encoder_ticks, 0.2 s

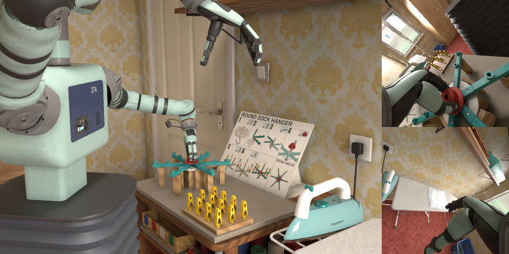R joints 120 69 -77 107 -120 103 -147, 453 -147 538, 0 0 -100, 100 0 0, 81, tips 13 -10 103, 18 89 104, 3 90 105. L joints -33 70 23 86 142 -91 -67, 218 559 133, 1 0 -100, -45 89 0, 27, tips 13 -17 104, 17 -56 105, 4 -57 106. Torso joints 335. Base. Camera 534 -905 567, -20 96 -20, 98 20 -3
3414,2831,1171,3264,688,3220,378,81,13,-10,103,18,89,104,3,90,105,1675,2842,2305,3024,3663,1009,1285,27,13,-17,104,17,-56,105,4,-57,106,335,0,0,2048

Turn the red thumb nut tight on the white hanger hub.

3414,2829,1170,3262,688,3221,377,81,13,-10,103,18,89,104,3,90,105,1803,2894,2185,2939,3748,792,1153,12,12,-33,101,17,-44,102,4,-50,103,335,0,0,2048
